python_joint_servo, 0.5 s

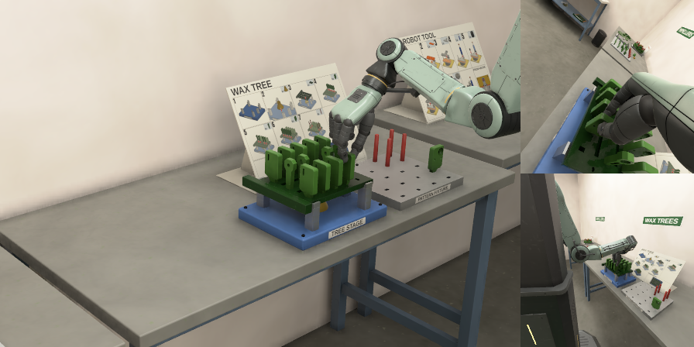R joints 74 13 91 42 -102 -87, 338 -392 153, 9 -2 -100, 92 38 7, 1, tips 19 42 148, 21 72 150, 8 54 76, -14 52 67. Torso joints 824. Base. Camera 1071 1332 863, -26 -89 -38, -96 28 2
arm.servo_j([1.289, 0.232, 1.585, 0.742, -1.783, -1.524])
arm.gripper.move(0.001)
arm.move_thumb(0.019, 0.042, 0.148)
arm.move_index(0.021, 0.072, 0.150)
arm.move_middle(0.008, 0.054, 0.076)
arm.move_ring(-0.014, 0.052, 0.067)
torso.move(0.824)
base.move(0.000, 0.000, 0.000)

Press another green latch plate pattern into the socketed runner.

arm.servo_j([1.289, 0.231, 1.567, 0.738, -1.769, -1.537])
arm.gripper.move(0.000)
arm.move_thumb(0.023, 0.072, 0.136)
arm.move_index(0.026, 0.043, 0.138)
arm.move_middle(0.008, 0.053, 0.076)
arm.move_ring(-0.014, 0.051, 0.068)
